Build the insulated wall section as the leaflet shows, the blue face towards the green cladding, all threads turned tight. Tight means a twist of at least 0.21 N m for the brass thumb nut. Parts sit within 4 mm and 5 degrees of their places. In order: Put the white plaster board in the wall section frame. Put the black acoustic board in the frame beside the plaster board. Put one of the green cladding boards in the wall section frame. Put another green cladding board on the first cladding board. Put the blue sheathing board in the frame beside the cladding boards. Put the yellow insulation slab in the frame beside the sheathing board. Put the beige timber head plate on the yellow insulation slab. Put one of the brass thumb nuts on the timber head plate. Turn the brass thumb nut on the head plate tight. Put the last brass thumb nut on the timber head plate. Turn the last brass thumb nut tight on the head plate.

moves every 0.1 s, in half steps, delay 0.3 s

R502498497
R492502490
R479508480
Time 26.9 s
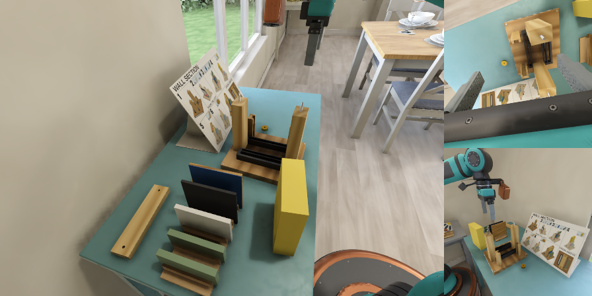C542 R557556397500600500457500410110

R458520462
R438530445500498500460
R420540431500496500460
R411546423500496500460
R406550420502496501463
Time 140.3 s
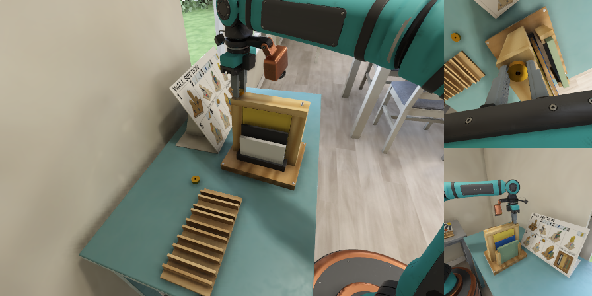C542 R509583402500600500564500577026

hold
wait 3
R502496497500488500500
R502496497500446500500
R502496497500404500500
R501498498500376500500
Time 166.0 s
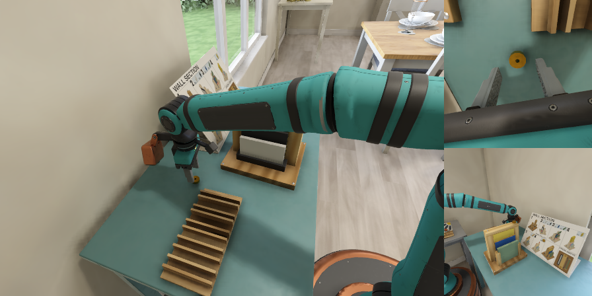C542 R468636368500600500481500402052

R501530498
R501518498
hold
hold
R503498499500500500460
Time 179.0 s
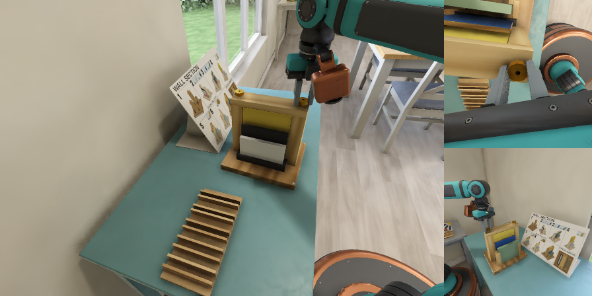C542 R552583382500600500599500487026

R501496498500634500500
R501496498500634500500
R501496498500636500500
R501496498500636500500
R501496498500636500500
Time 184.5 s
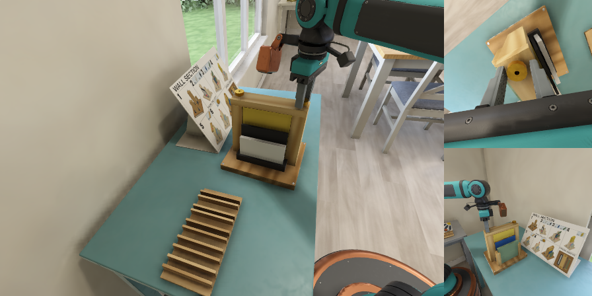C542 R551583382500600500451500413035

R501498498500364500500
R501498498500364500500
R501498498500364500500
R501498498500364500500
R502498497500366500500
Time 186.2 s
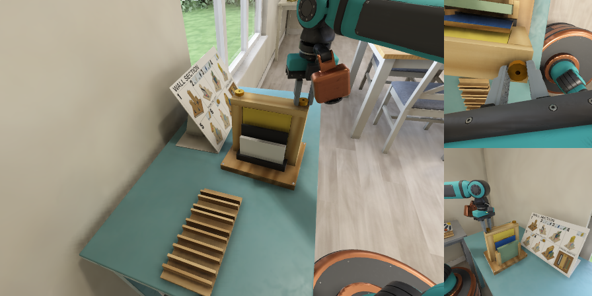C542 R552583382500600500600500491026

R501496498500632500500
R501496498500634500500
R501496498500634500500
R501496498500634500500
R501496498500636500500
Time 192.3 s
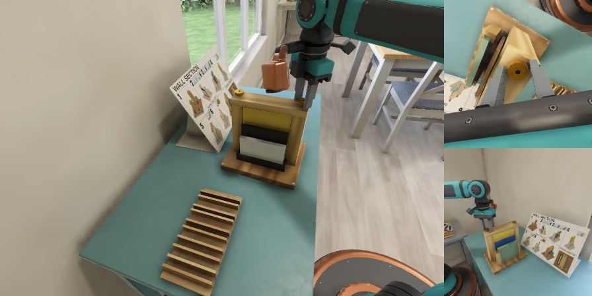C542 R552583382500600500548500412035

R501498498500404500500
R501498498500438500500
R501498498
R501498498500488500483
hold
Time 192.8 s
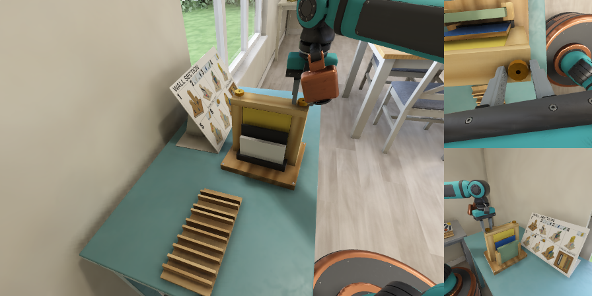C542 R552583382500600500598500482035

hold
hold
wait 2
R499498497500546500500
R499498497500590500500
R499498497500624500500
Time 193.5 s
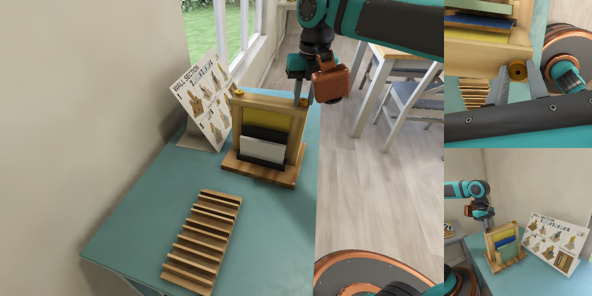C542 R552583382500600500600500491026

R499498497500634500500
R499498497500636500500
R499498497500638500500
R499498497500638500500
R499498497499638502500
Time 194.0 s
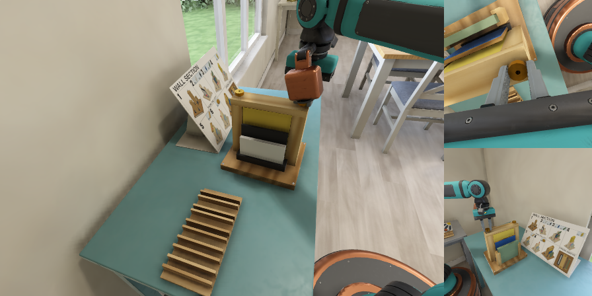C542 R552583382500600500570500429026

R499498497499636502500
R499498497500636500500
R499498497500636500500
R499498497500636500500
R499498497502638501500
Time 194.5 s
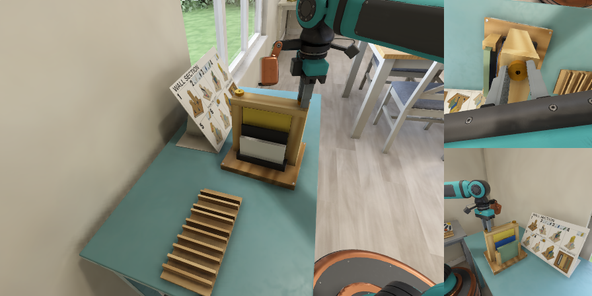C542 R552583382500600500477500403026

R499496497502638501500
R499496497502638501500
R499496497502636501500
R499496497502636501500
R499496497500636500500
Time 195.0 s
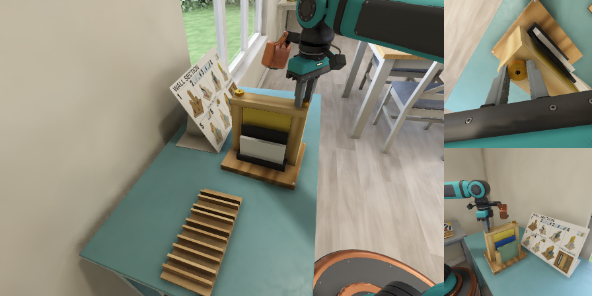C542 R552583383500600500406500467026

R499496497500636500500
R499496497500638500500
R499496497500638500500
R499496497500638500500
R499496497500636500500
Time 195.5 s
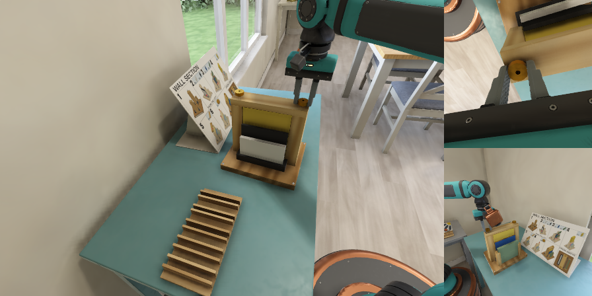C542 R552583383500600500421500562026

R499496497500636500500
R499496497500636500500
R499496497500638500500
R499496497500636500500
R499496497500604500500
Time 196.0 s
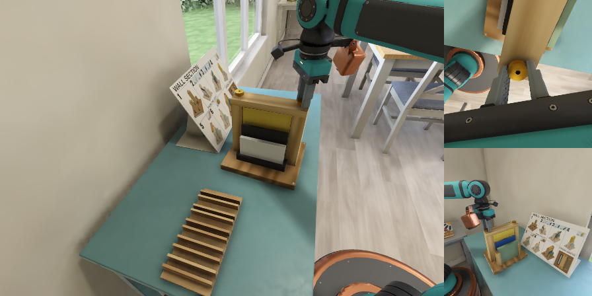C542 R552583382500600500511500599026

R499496497500560500500
R499496497500524500500
hold
hold
hold
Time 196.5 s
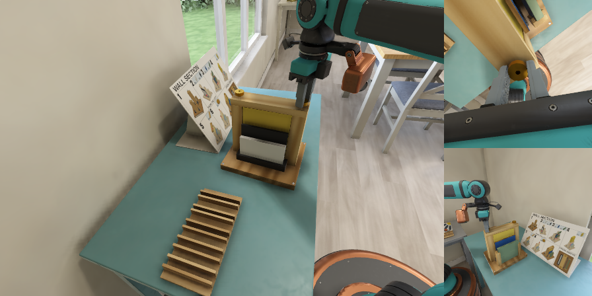C542 R552583382500600500576500565026

R499496497500502500510
R499496497500502500509
hold
hold
R502498497500486500500
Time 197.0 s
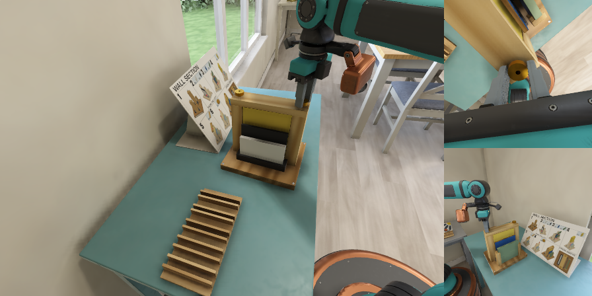C542 R552583382500600500577500564036

R501498498500446500500
R501498498500404500500
R501498498500378500500
R501498498500368500500
R502498497500366500500
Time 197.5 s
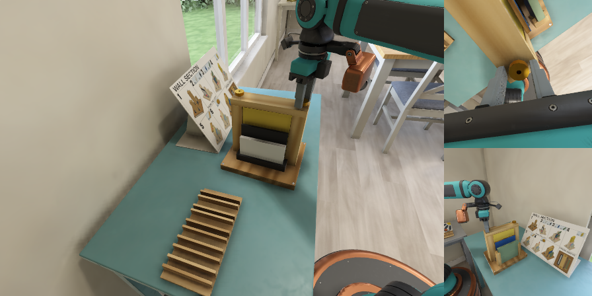C542 R551583382500600500558500581035

R501498498502364501500
R502498497502364501500
R501496498502366501500
R501496498500366500500
R501498498500366500500
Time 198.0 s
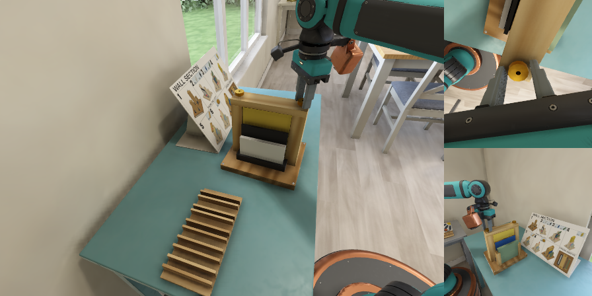C542 R551583382500600500463500593035

R501498498500364500500
R502498497502364501500
R502498497502366501500
R502498497502366501500
R501498498500366500500
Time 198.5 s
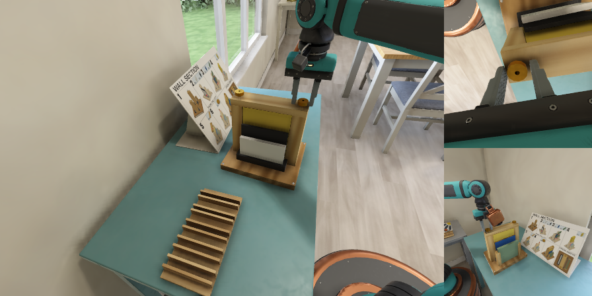C542 R551583382500600500402500519035

R501498498500366500500
R503498499500366500500
R503498499500366500500
R501498498500376500500
R501498498500404500500
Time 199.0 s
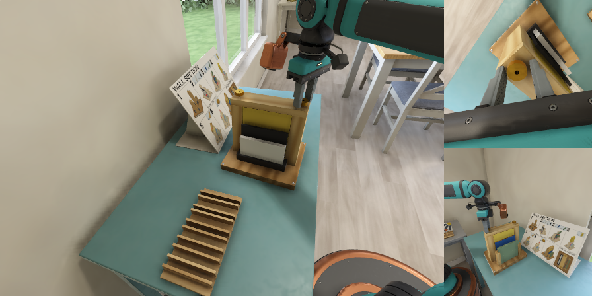C542 R551583382500600500431500427035

R501498498500438500500
hold
R501496498499490502483
hold
R502498497500500500500
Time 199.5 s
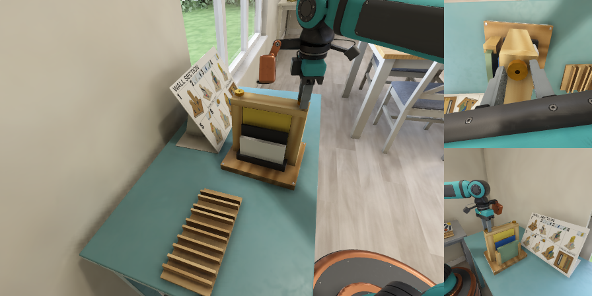C542 R552583382500600500490500401035

hold
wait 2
R502498497500542500500
R502498497500586500500
R502498497500618500500
R502498497500628500500
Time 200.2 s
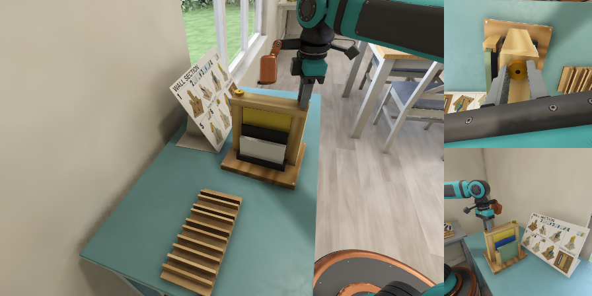C542 R552583382500600500486500401026

R502498497500630500500
R500496496500632500500
R500496496500632500500
R500496496500632500500
R500496496500630500500
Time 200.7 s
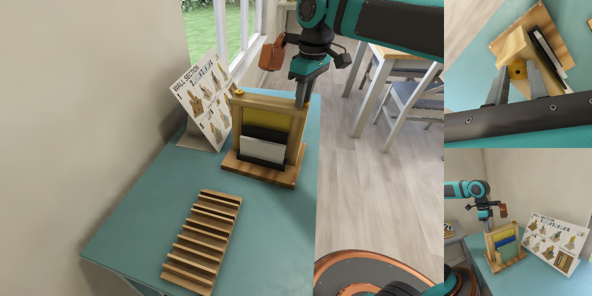C542 R552583383500600500413500450026

R500496496500630500500
R500496496500630500500
R500496496500632500500
R500496496500632500500
R500496496500630500500
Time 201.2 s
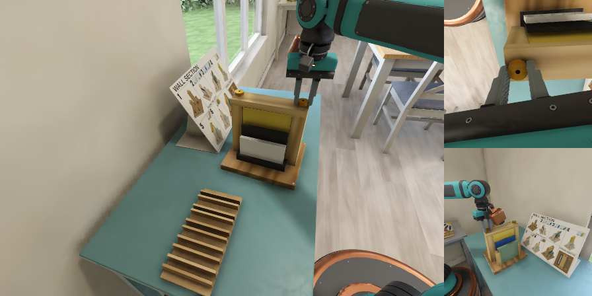C542 R552583383500600500410500543026

R499496497500620500500
R499496497500610500500
R499496497500596500500
R499496497502586501500
R499496497502576501500
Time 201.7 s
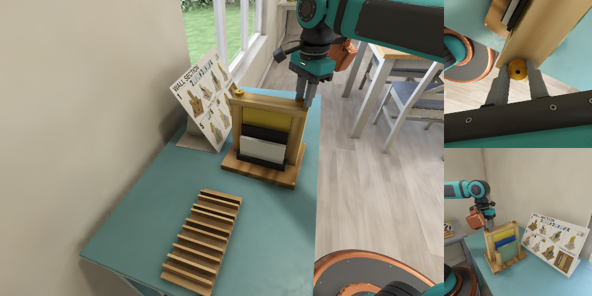C542 R552583382500600500479500598026

R499496497500566500500
R499496497500546500500
hold
R502496497
hold
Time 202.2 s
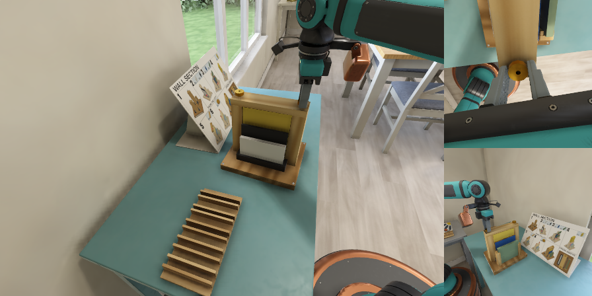C542 R551583383501600500531500595028

hold
R502496497500502500514
hold
hold
hold
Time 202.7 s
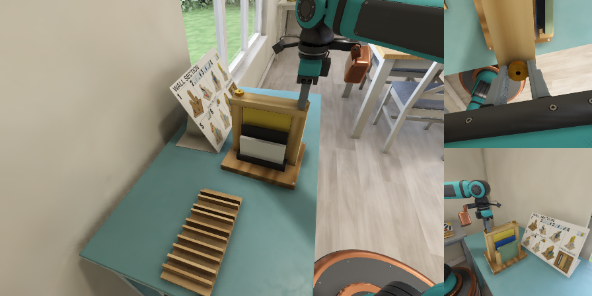C542 R552583382500600500534500594042

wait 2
R501482498
R498464499500496500500
R485442505500484500500
R468432513500468500503
R446436523500448500500
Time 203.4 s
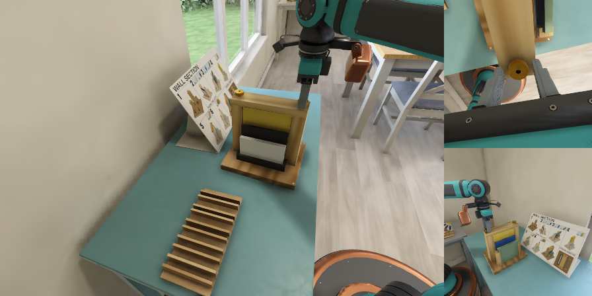C542 R551581382500600500534500594042

R431450530500434500500
R422468534500426500500
R418480536500422500500
R418490536500422500500
R418496536500422500500
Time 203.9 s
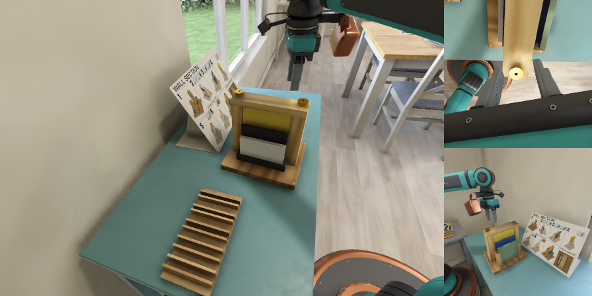C542 R540569388501600500498500600045

R418502536499422502500
R417508535499422502500
R418518536500422500500
R422528534502426501500
R435546528502438501500
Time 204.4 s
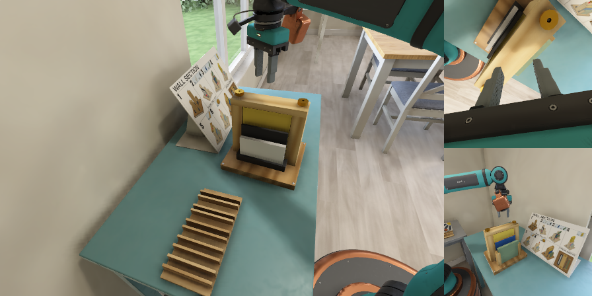C542 R522569396501600500443501582045

R452560520502454501500
R472562511500472500500
R486550503
R497528498
R501512498501500503473
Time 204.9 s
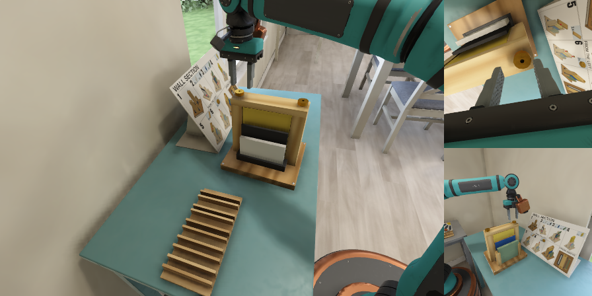C542 R509579402501600500414501550045

R502500497
hold
hold
hold
hold
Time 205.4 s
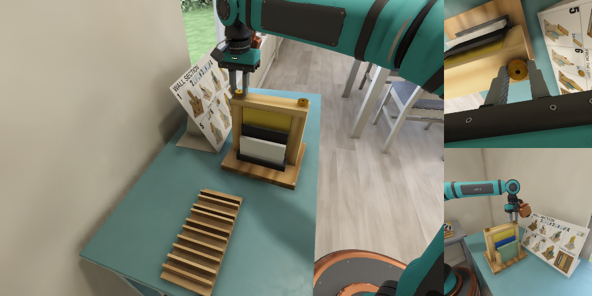C542 R509583402500600500413500549028

R501498498500528500500
R501498498500554500500
R501498498500568500500
R499498497500564500500
R499496497500544500500
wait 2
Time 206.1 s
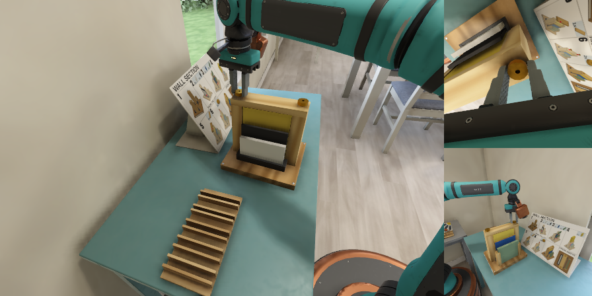C542 R509583403500600500429500571028

hold
hold
R499498497500506500500
R499498497500516500500
R499498497500532500500
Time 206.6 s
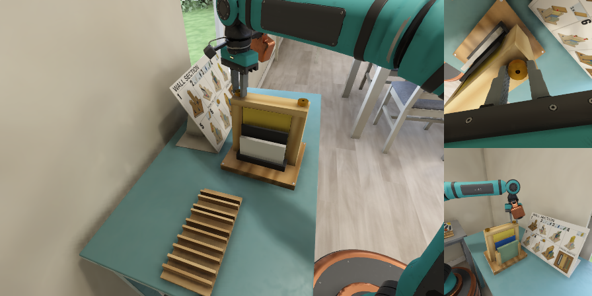C542 R509583402501600500441501580027

R501498498502542501500
R501496498502534501500
hold
hold
R499496497500504500500
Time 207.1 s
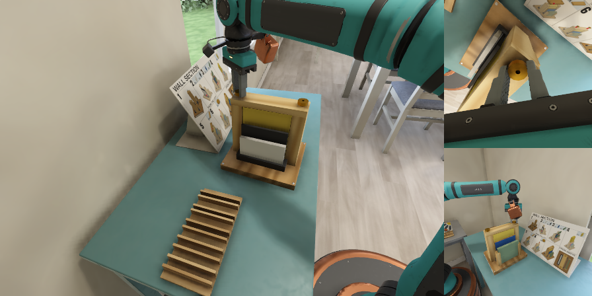C542 R509583402500600500458500591026

hold
hold
R499498497500510500500
R499498497500520500500
R499498497500536500500
R501498498500546500500
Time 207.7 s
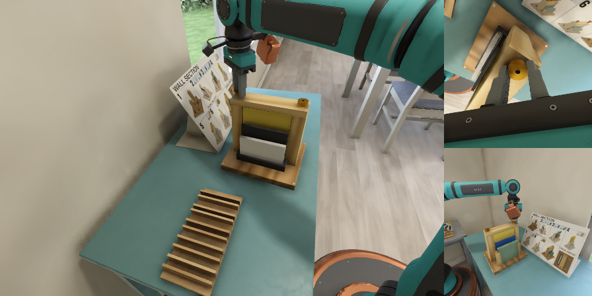C542 R509583402501600500461500592026

R501498498500538500500
hold
hold
hold
hold
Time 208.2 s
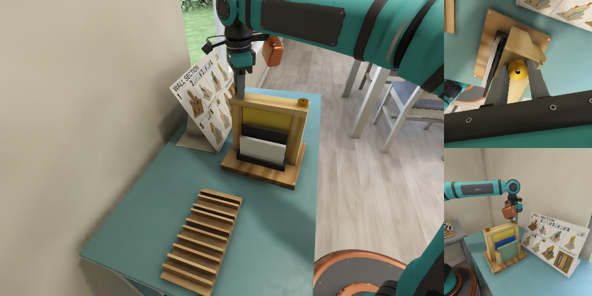C542 R509583402501600500483501599027

R501496498500502500515
hold
hold
hold
R500498496
hold
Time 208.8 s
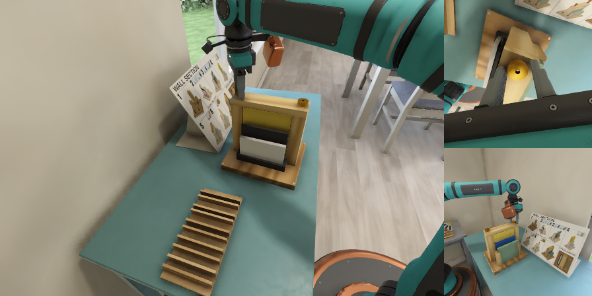C542 R509583403501600499484501599042

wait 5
R500496496
hold
hold
hold
R502484497502500501528
R502470497
R502444497
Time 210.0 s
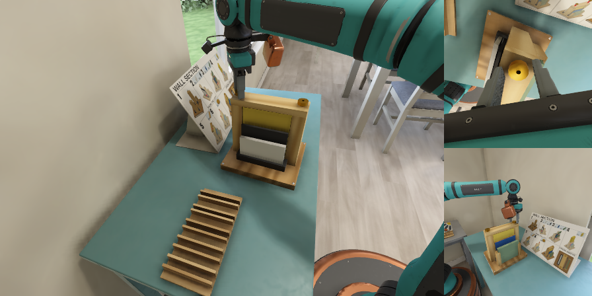C542 R509583402501600499485501599042

R501426498
R501416498
R501416498
R499430497
R500448496
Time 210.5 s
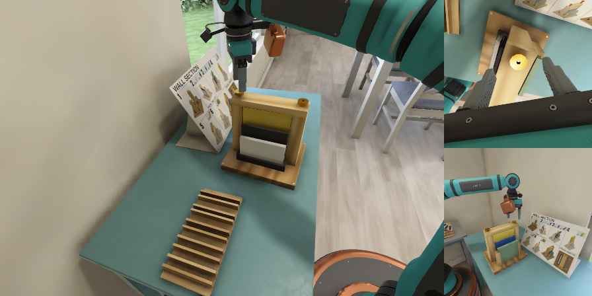C542 R509572402500600500485500599070

R500470496
R502484497
hold
hold
hold
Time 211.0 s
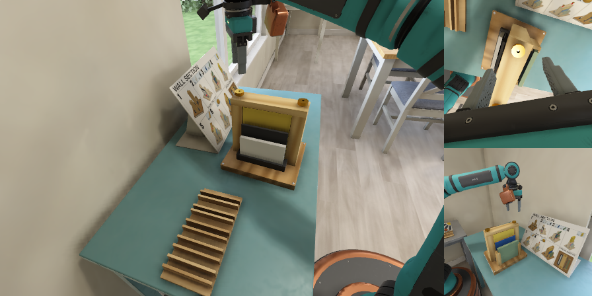C542 R509562402500600500485500599070

hold
hold
hold
hold
hold
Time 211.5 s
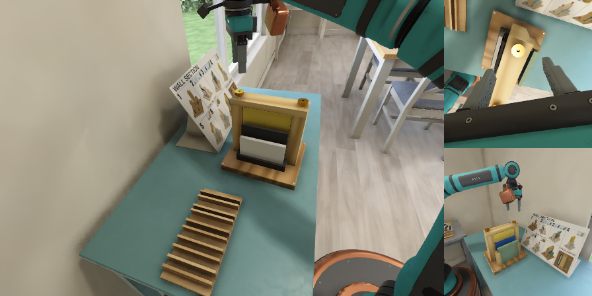C542 R509562402500600500485500599070

hold
hold
hold
hold
hold
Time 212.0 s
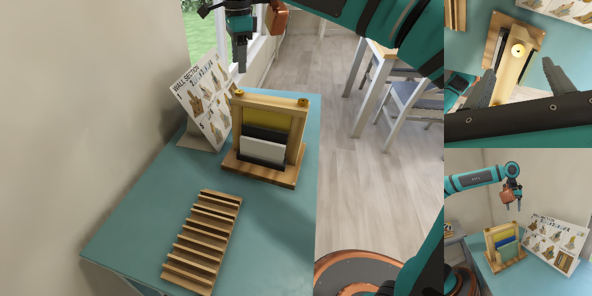C542 R509562402500600500485500599070

done
